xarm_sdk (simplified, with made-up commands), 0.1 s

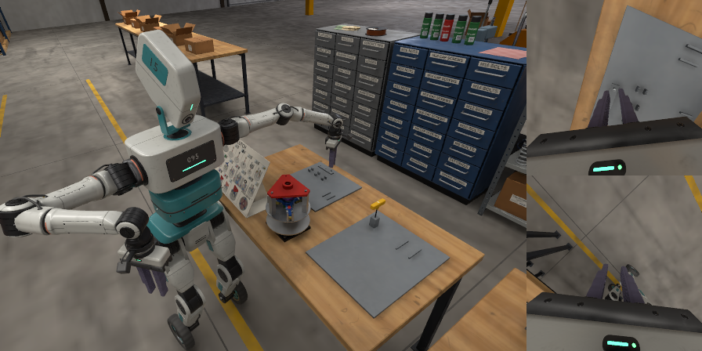R 399 -328 1028, 0 0 -100, -86 -50 0, 30. L 220 804 854, 0 0 -100, 30 -95 0, 22. Base. Camera 1042 -475 1789, -61 56 -56, 70 72 -5
right.set_servo_cartesian([399.3, -328.5, 1027.8, 179.9, -0.1, -59.8])
right.set_gripper_position(199)
left.set_servo_cartesian([219.7, 803.9, 854.1, -179.8, 0.1, 17.3])
left.set_gripper_position(143)
base.move(0.0, 0.0, 0.0)

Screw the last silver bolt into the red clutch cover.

right.set_servo_cartesian([399.4, -328.5, 1027.8, 179.9, -0.1, -59.8])
left.set_servo_cartesian([220.2, 803.6, 851.2, -179.8, 0.1, 17.0])
base.move(-0.2, 0.0, 0.0)
